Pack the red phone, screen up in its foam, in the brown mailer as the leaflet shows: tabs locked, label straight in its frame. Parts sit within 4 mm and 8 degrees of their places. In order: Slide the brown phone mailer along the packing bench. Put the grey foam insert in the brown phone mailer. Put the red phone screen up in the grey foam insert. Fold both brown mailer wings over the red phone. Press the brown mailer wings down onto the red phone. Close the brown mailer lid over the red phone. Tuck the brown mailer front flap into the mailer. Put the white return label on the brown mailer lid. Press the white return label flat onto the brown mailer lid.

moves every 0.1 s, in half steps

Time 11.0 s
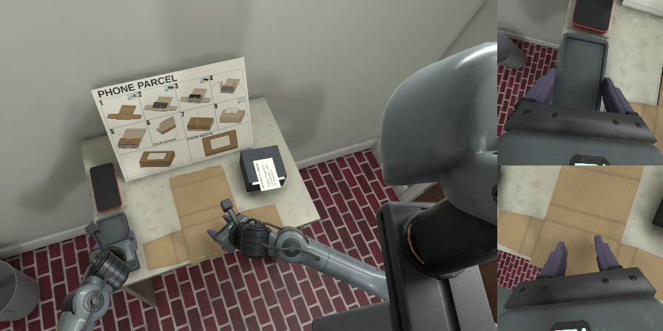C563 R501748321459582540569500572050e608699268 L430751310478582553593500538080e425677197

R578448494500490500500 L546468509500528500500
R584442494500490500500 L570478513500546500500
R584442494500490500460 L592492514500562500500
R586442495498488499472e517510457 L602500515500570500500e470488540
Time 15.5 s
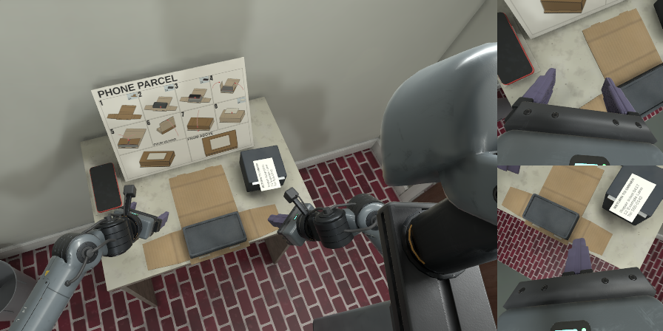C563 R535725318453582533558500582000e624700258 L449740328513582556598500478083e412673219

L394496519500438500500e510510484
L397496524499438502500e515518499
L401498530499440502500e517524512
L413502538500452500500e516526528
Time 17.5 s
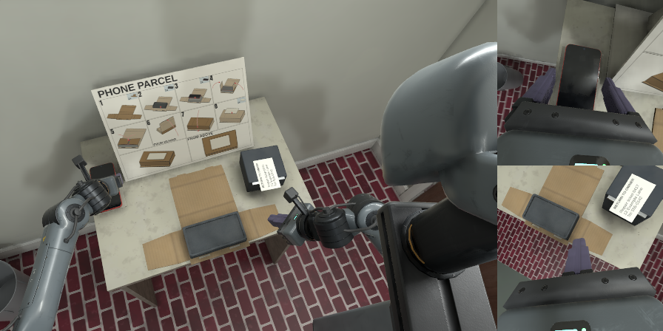C563 R535725319453582533558500582000e624700258 L413750353480582554594500534083e419683238

L501518498
R500500500 L500510500
hold
hold
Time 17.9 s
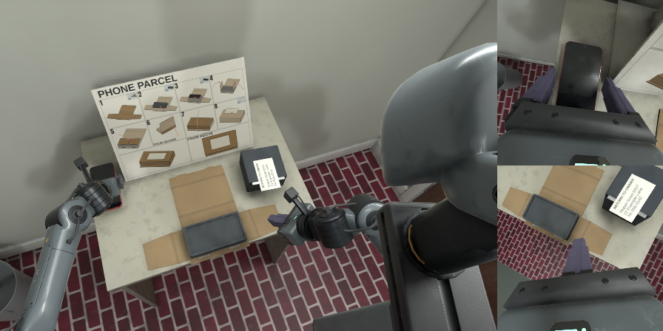C563 R535725319453582533558500582000e623700259 L413752353480582554594500534083e420684238

L500500500501500498478
hold
hold
hold
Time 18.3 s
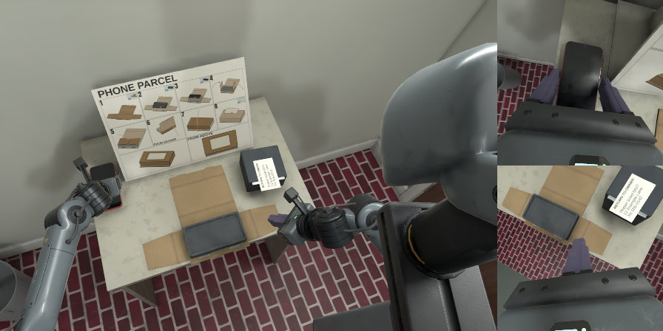C563 R535725318453582533558500582000e624700258 L414752353481582554594499534071e420684238

hold
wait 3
L501494496
L503486491
L508478477
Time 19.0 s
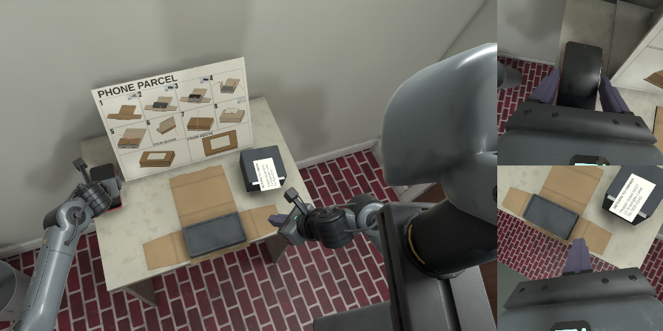C563 R535725318453582533558500582000e624700258 L414750351481582554594500534071e419683236

L515474461
L522476440
L529480425500502500500e487480430
L542482425500508500500e490478429
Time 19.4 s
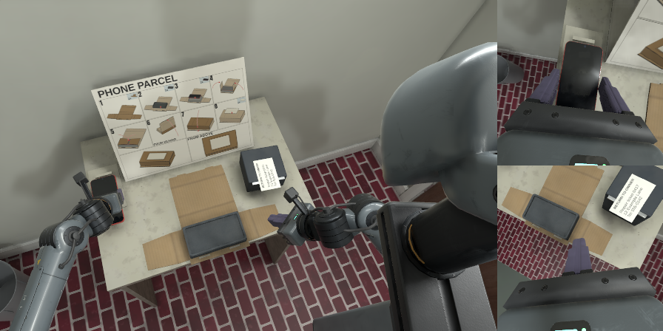C563 R535725318453582533558500582000e624700258 L420745337481582554594500533071e416679225

L554486434500516500500
L569490451500530500500
L584494469500544500500
L597498482500554500500e486482497
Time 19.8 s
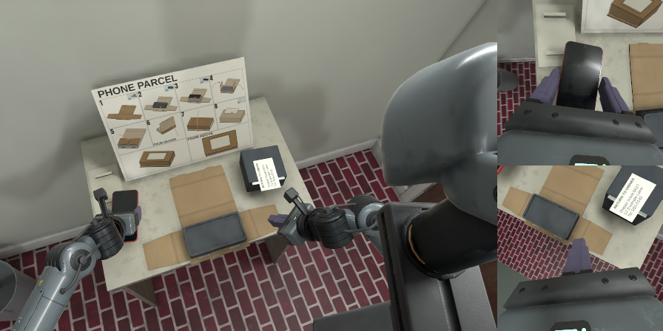C563 R535725318453582533558500582000e624700258 L434744328493582557599500512071e413673215

L603500488500560500500e488490511
L607502489500564500500e490494522
L608502488500564500500
L606502487500562500500
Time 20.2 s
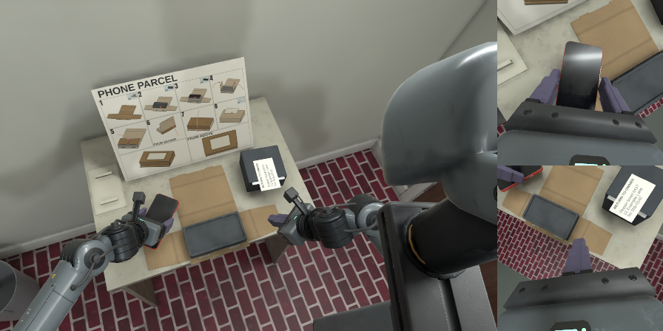C563 R535725318453582533558500582000e624700258 L460744324522582553592501461071e411672219

L606500487500564500500
L606500487501564498500
L604502486500562500500e519530557
L604502484500562500500e529538565
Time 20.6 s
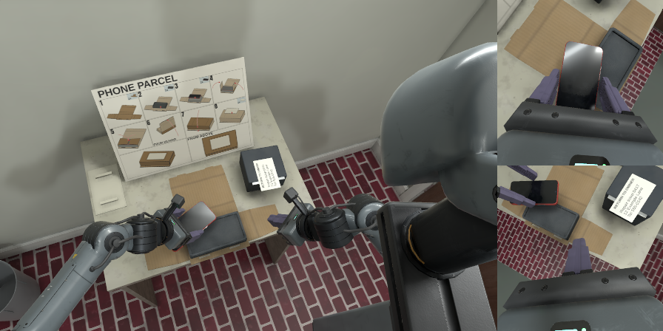C563 R535725318453582533558500582000e624700258 L480745321542582539568501426071e412676230

L602500484498562499500e532534570
L580500487498550499500
L556498491500536500500
L530500493500520500500
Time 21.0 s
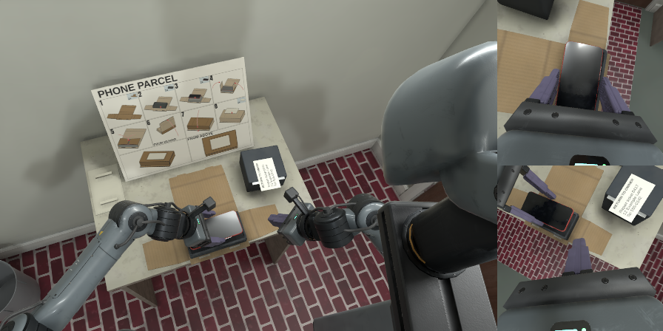C563 R535725319453582533558500582000e624700258 L499745318554582520534501406071e419682243

hold
hold
hold
L498508499
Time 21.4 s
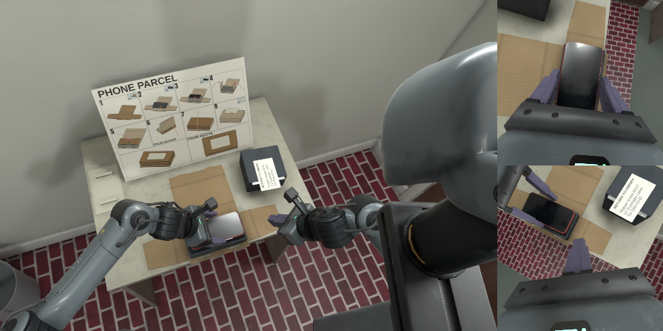C563 R535725318453582533558500582000e624700258 L499745318554582519533500406071e419682244

L497516497
L497514495
L499510497
L499508502
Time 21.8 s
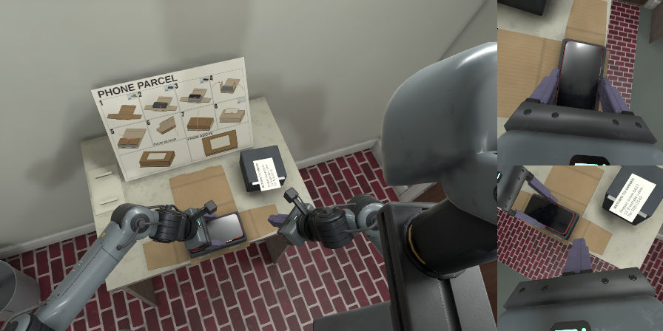C563 R535725318453582533558500582000e624700258 L499748317554582519533500406071e420682243

L499508502500500500510
L500504500500500500508
hold
L500500500
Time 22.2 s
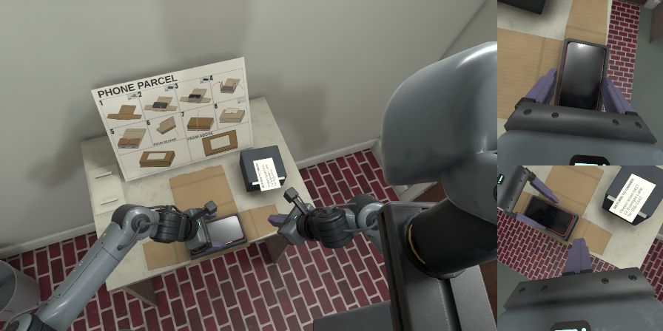C563 R535725318453582533558500582000e624700258 L499749317554582519533500406079e420683243

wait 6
L499500502
hold
L499500502
hold
hold
R506508506496506494500e503492522 L498488499
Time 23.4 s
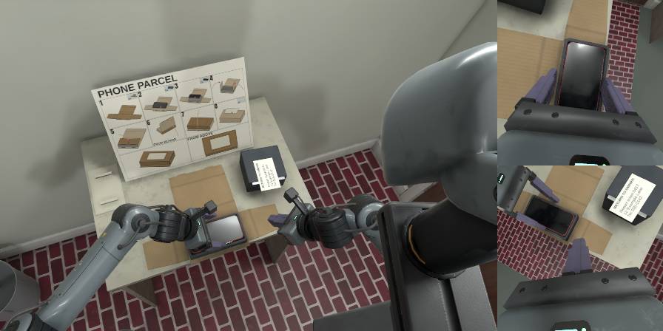C563 R535725318454582533558500581000e624700258 L499749317554582519533500406079e420683244

R512518515491512490500e506482546 L492476499498498499460
R517528525485520489500e501472566 L476470496495488503460
R522536528480526485500e502458587 L461472491490474505460
R524538529477528482500e509434606 L442486485484456509460
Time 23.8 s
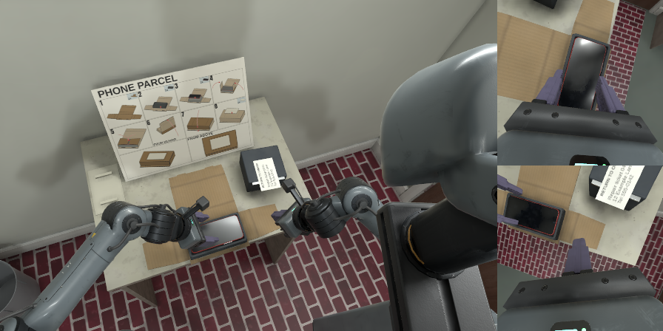C563 R539731323465589529569503572000e625694272 L494743316551584521543497410060e416679242

R528538530477528482500e508420608 L428500482479442512460
R530538529477528482500e499420597 L422506480475436511460
R529540527477528482500e485426582 L418510479475434513469
R523536525477528482500e471432568 L417508478475434513500
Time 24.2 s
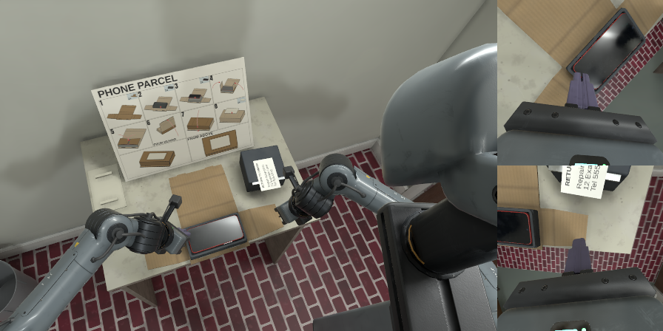C563 R545740330486598517585503553000e624677293 L475744312529593525583489446000e411673236

R521532524479528482500e462440557 L417508478475434513500
R517526518482524484500e463456542 L417508476475434513500
R515524513485518489500e467470529 L420508475477434513500e481470519
R509524510488510492500e475482517 L424508475477436513500e473456535
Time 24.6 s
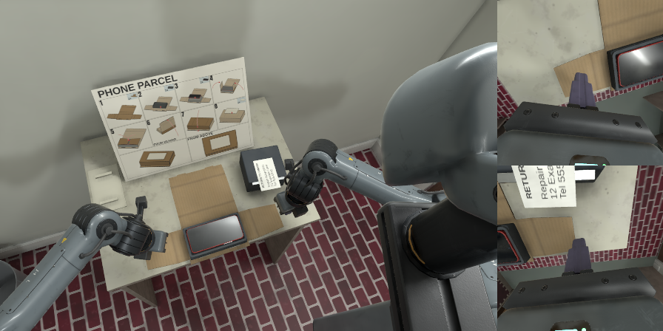C563 R549746334497600506592500539000e617667303 L459746307511598518599491488000e407668236

R506522508491504495500e482488511 L430510476475440513500e477456543
R503522505494500498500e485492508 L443514481478452509500e489472539
R501522503494500498500e487494506 L458520486481466506500e497486528
R502520501494500498500e485494506 L475526487485484501500e499494521
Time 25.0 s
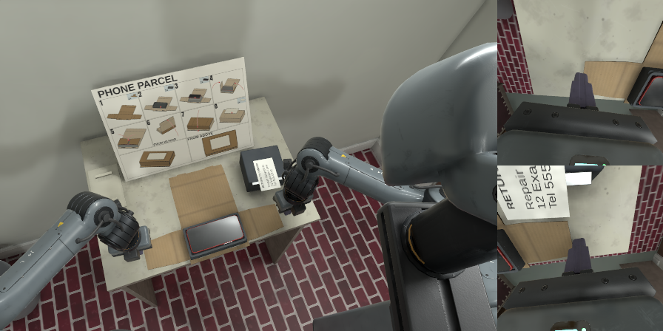C563 R550751335500600500593500537000e613665305 L446749303500600504597499526000e404661244

R500516500496500499500e487492506 L485528495490496499500e501496517
R500512500496500499500e487492506 L492524497492500497500e503500516
R500510500e490494505 L496518499494500498500e503502511
R500506500 L498510499e502502507
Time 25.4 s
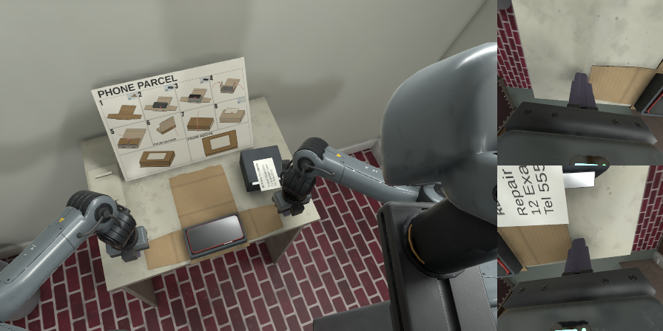C563 R550754335501600497593500537000e611663306 L444754302501600497596500528000e404661247

hold
hold
hold
R499504502498500499500 L502504501
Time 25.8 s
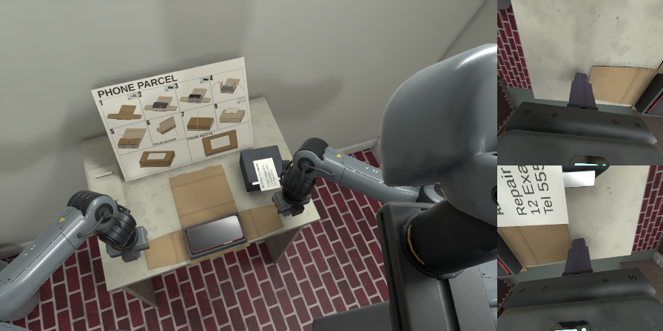C563 R550754335501600497593500537000e611663306 L444754302501600497596500528000e404661247

R497510501e490492505 L504508501
R497512501e489488507 L504510501
R497510501500498500500e492492504 L501510503
R497512501e493498502 L501512503
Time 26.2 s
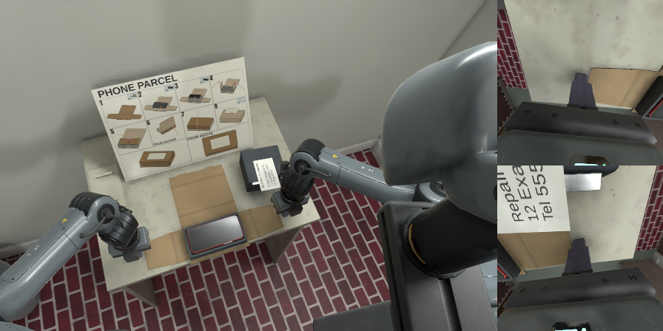C563 R549757335502600496593500538000e609662307 L444757302501600497596500528000e405662248

R496512501 L504510501
R496506499 L506506502
R492502497 L507502504
R489502496 L509500503
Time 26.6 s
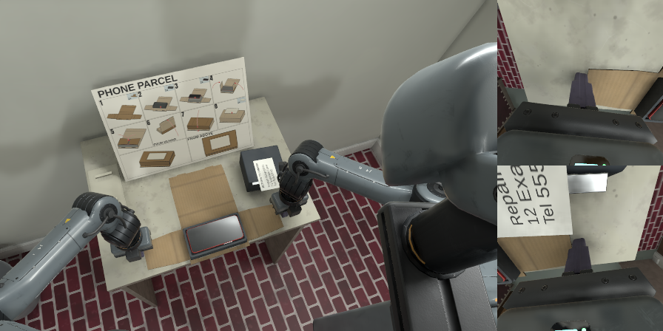C563 R549758335502600497593499538000e608662307 L446758303501600497596500528000e406663248

R489500496 L508500503
R491496497503500503500 L502496501502500501500
R491492497509500505500 L502490501508500503500
R495488496518500508500 L504488499520500504500
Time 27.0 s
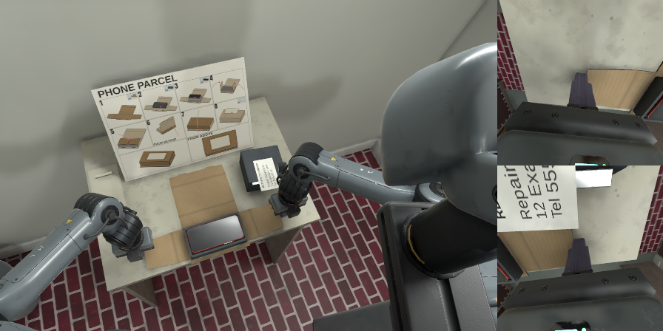C563 R548757335501600502593499537000e609662307 L446756303499600501596501528000e405663248

R495488496527498513500 L504488499532500506500
R494486494533498515500e569516477 L507486498535500508500
R494484494532500517500e568518472 L509482499535500508500
R493482496529502520500 L510482501537498504500
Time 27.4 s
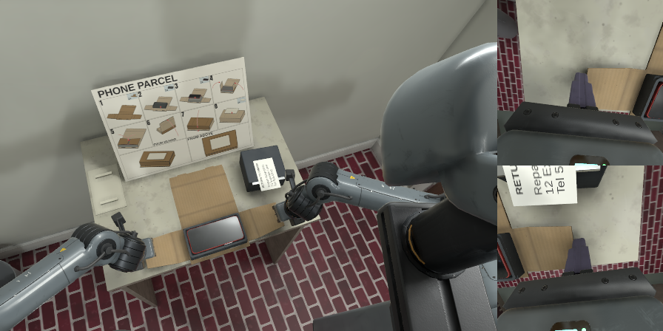C563 R547754335490596525593500537000e623664303 L446753303492596527596500529000e400654239

R491482495525504525500 L510482501535496497500
R488480492513504532500 L511478499528496484500
R488478492501504534500 L515476501524496472500
R485474493494506536500 L515472505520496467500
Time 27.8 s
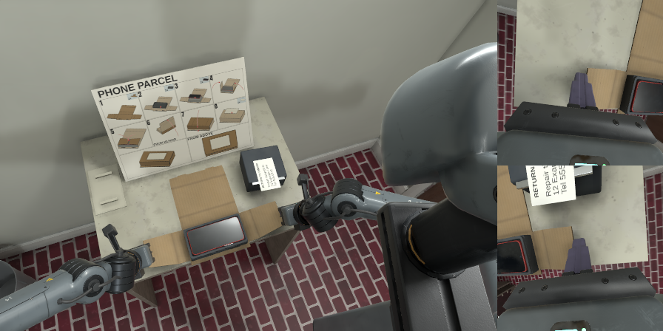C563 R546749334470590533592518533000e637665297 L448749303503589545593481531000e396641235

R482472492490504537500 L518472504514496465500
R478470490488502536500 L523470506512498464500
R474466489489500534500 L529466508511500466500
R468464487489500532500 L532464511511500468500
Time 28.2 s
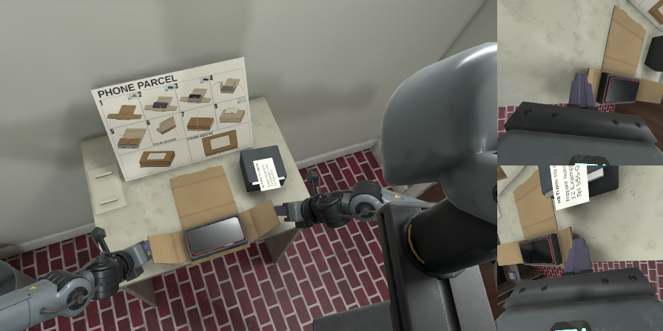C563 R541743332450583527586542529000e646665291 L453743304522582552586458530000e394630236

R464466488492500529500 L536464512510500472500
R458466486502500520500 L542466514509500480500
R454466485514502509500 L546470515504500489500
R451470482520504503500 L549474518500502494500
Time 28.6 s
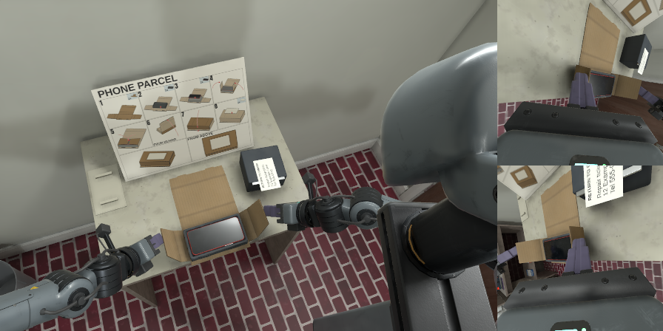C563 R531734328439573530579553531000e647667289 L463735308535575556578443527000e394629237

R448478480526506498500 L552480520499502497500
R446486480528504497500 L556488521498502499500
R444492479529500495500e460524508 L555496518496502499500
R445498482530498493500 L555502518496502499500
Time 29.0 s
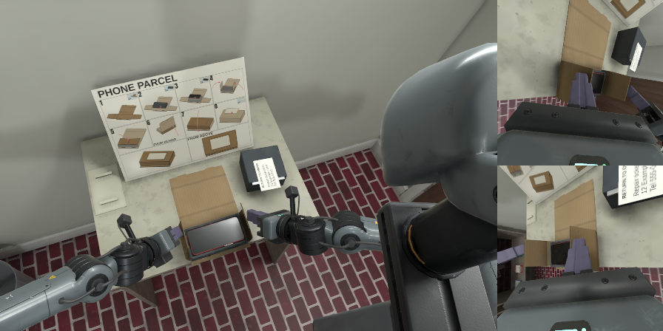C563 R521732325441568544581545538000e640673289 L474733312537575554577443527000e395639236

R447502482532496492500 L552508520496504499500
R454512480532496492500 L547514518496504499500
R460520482530494491500 L540522513496502499500
R465526486528492491500 L534530511496502499500
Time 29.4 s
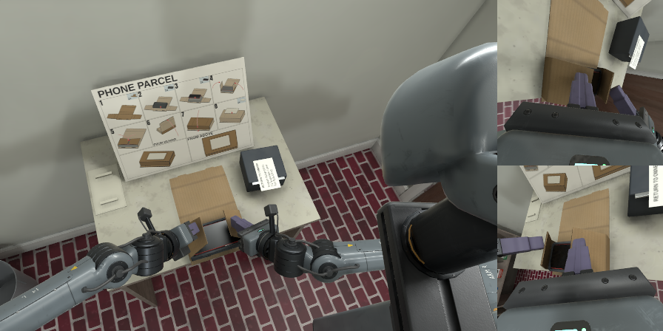C563 R509734320444558558581527551000e628677292 L485736316539577551577443527000e400654236

R470530490528492491500 L530534510
R476534490526490492500 L523536508498502499500
R482536492523488493500 L517536506
R492530493515492494500 L509528503
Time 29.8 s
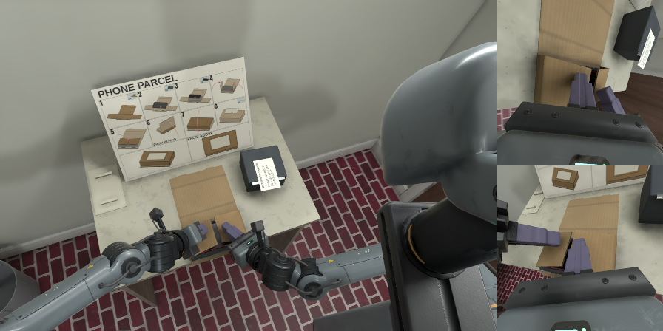C563 R504741318442550564578512561000e616679293 L490744317540577549578443527000e405664237

R498524493506496496500 L502516501
R500520494503498497500 L500512500
R500520494503498497500 L498512499
R500512494
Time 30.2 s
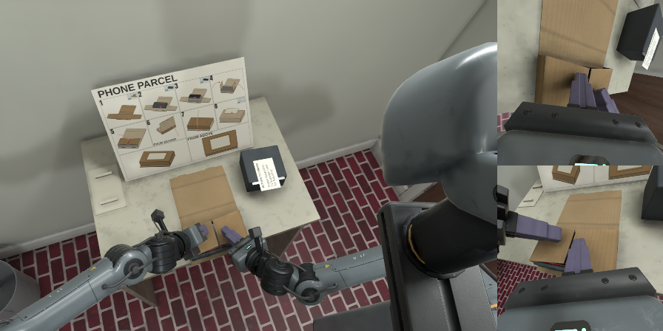C563 R504746317442550564577509563000e614681292 L490747317540577550577443527000e406666237

R499504497
hold
hold
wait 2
L501502498
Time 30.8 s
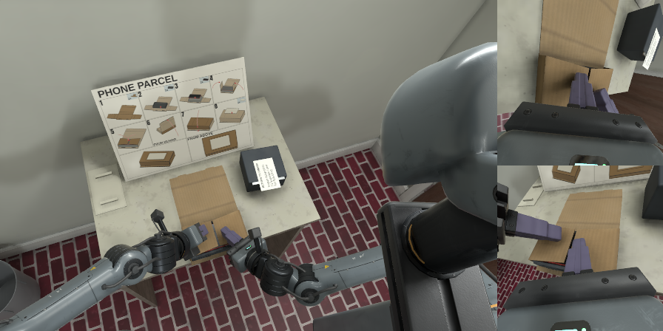C563 R504746317442550564577509563000e614681292 L490747317540577550577443527000e406666237

hold
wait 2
R500500500500500500540
R500500500500500500540
R500500500500500500540
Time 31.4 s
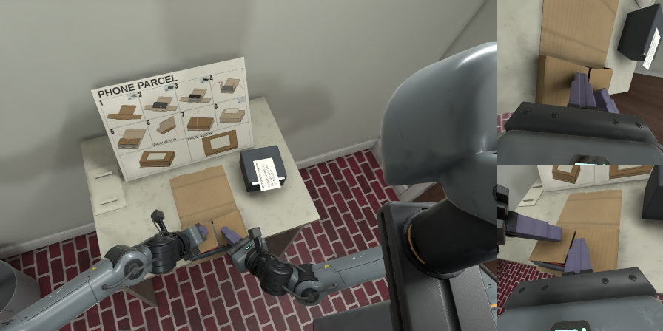C563 R504746317442550564577509563000e614681292 L490747317540577550578443527000e406666237

R500502500500500500540
R501502498498500499540
R499500497498500499530
hold
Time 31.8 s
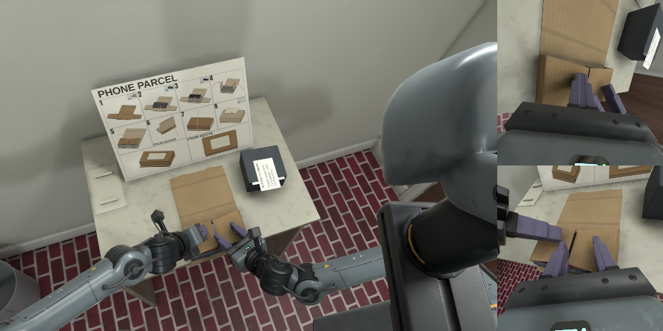C563 R504746317442550564577509563046e614681292 L490747317540577550578443527000e406666237

R500502500
R499502497
R495502496
R490500492
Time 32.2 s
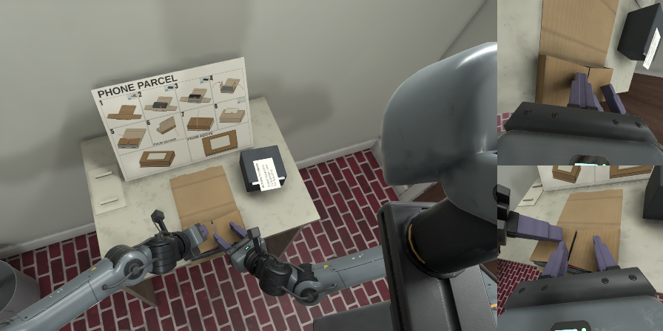C563 R503746317442550564578508563046e613681292 L490747317540577550578443527000e406666237

R487500487501500498500
R485500487
R485500489
R487502489503500499500
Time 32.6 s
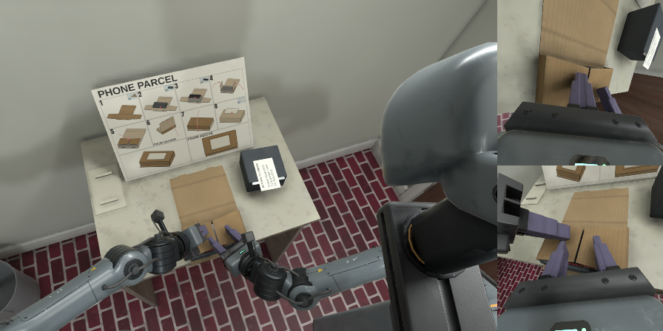C563 R500746314443551565578508563046e610682292 L490747317540577550578443527000e406666237

R491508490506500496500
R494514494506500494500 L498492499500502500500
R497518497505500491500 L497478503501506503500
R501518498503500492500 L495468515502516507500
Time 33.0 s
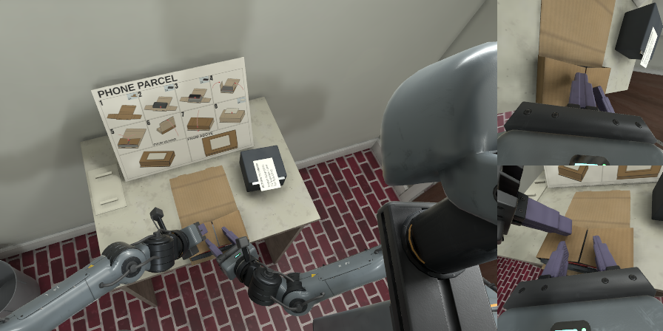C563 R498747313445550567578501563046e605683291 L489744318540578549579444524000e405665237

L494464530502530513500
L491474546501546522500
L491492558501560528500
L492502567501568530500
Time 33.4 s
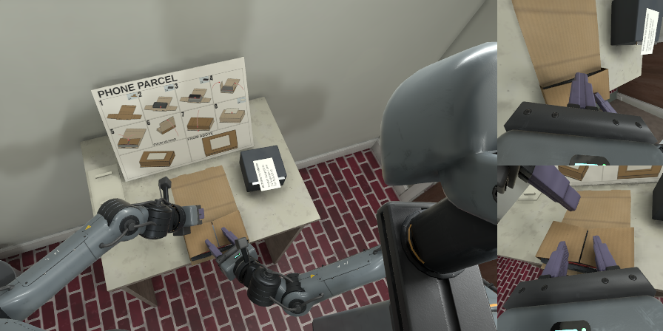C563 R498747313445550567578500563046e605684291 L487740329542584534591459490000e407665249

L492506569500570532500
L490508568502570532500
L490508566502570532500
L490506568502568532500
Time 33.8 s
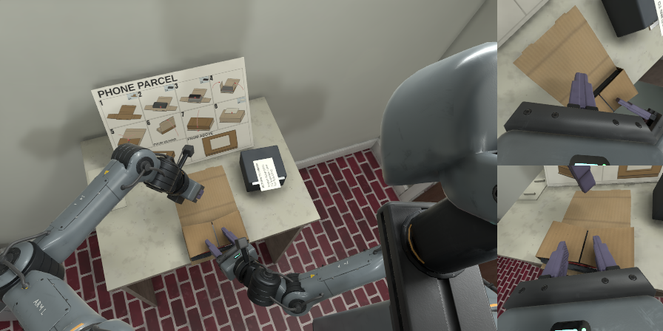C563 R498747313445550567578500563046e605684291 L485741344534593515579480442000e418667272

L490506568502568530500e566474606
L488512568502568532500e568456605
L485516571502568532500e576446601
L485524571500558532500e588456589
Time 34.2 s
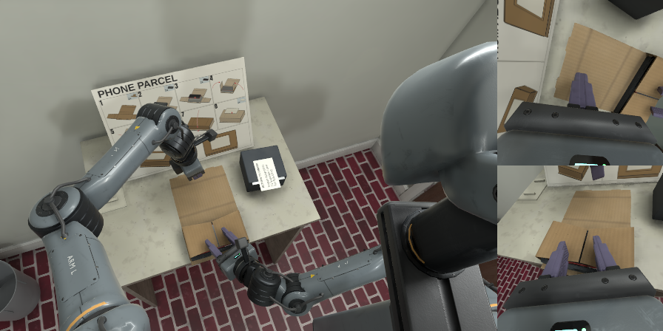C563 R498747313445550567578500563046e605684291 L482744358518598504548495412000e434659295

L482538566498542531500
L485546552497526527500
L490544537497512520500
L493534521498502512500
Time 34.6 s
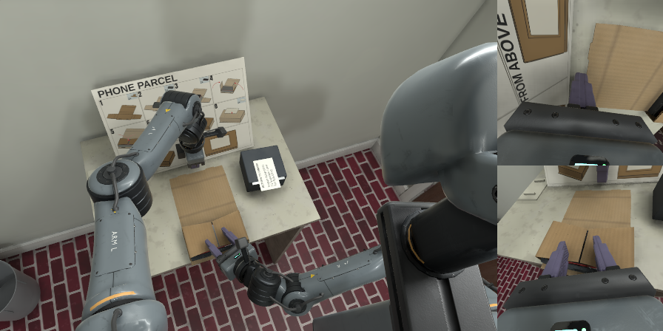C563 R498747313445550567578500563046e605684291 L479753371498600499527500404000e456655307

hold
hold
hold
hold
hold
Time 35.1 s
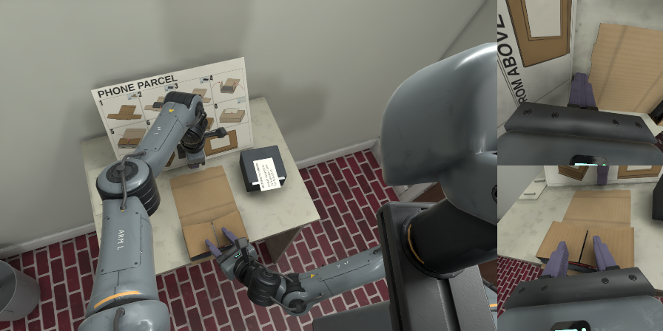C563 R498747313445550567578500563046e605684291 L479754371497600499528500404000e459656308

hold
L501502498
hold
L501502498
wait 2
L503506499499500502500
L503510499
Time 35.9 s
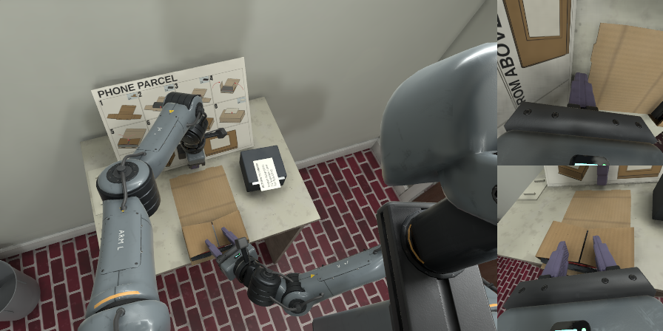C563 R498747313445550567578500563046e605684291 L479754371497600499528500404000e460656308

L504512499
L501512498
L501510496
L503510497
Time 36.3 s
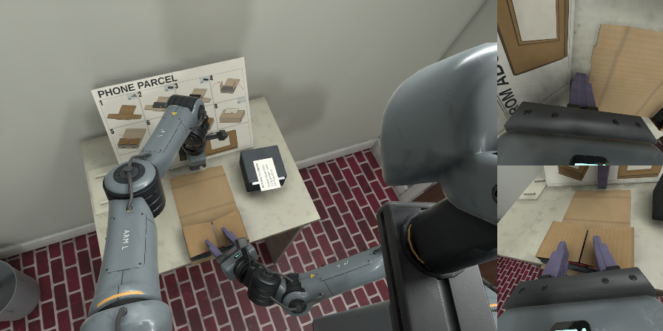C563 R498747313445550567578500563046e605684291 L479757371496600499528500404000e462657308

L504506495
L504502493
L503502491
L504500489
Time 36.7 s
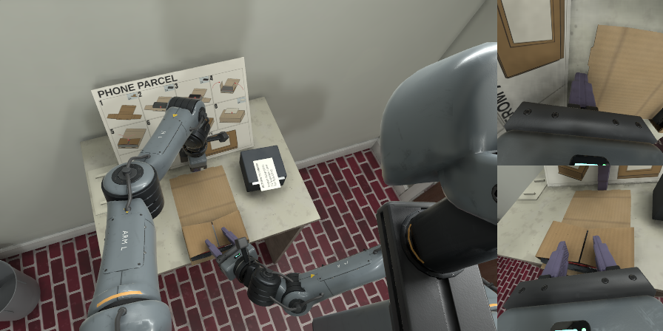C563 R498747313445550567578500563046e605684291 L480758370496600499528500404000e461658308

L503498492501500496500
L503494492501500490500
L503490492504500480500
L503488492508500471500
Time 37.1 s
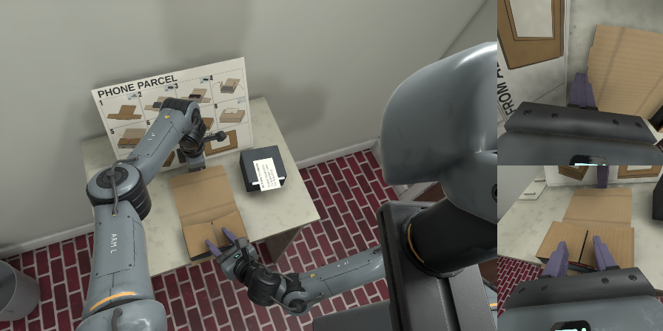C563 R498747313445550567578500563046e605684291 L480756369504600502528501404000e453658305

L501486492508500465500
R503510499 L503484492508502463500
L503480491510500463500
L503476491508496465500
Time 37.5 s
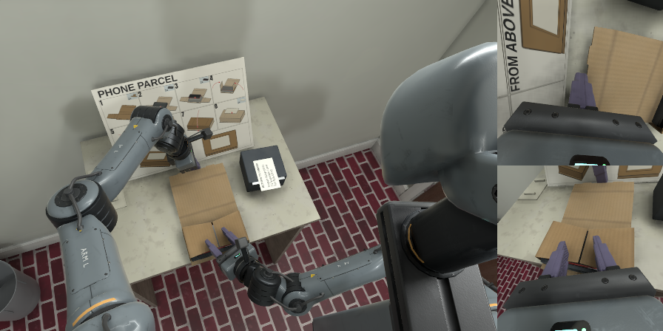C563 R498747313445550567577500563046e605684291 L480753369527596508528500404000e438660297

L503470491499494466500
L506466489490492467500
L507462485479494474500
L508456482470498484500
